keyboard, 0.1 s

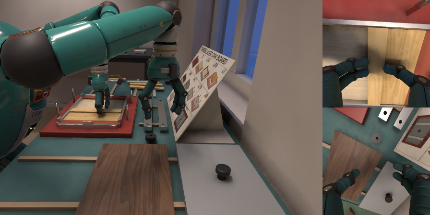R 13 226 553, 1 100 -2, 84 0 54, 71, tips 0 -45 145, 12 44 146, -12 44 147. L -210 324 773, 1 100 1, 4 1 -100, 27, tips 0 22 130, 12 -22 131, -12 -22 131. Base. Camera 1178, 1 36 93, 100 -4 0

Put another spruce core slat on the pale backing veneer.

R> x1 L> r1 z2 thumb 0 2 0 index 0 -1 0 middle 0 -2 0
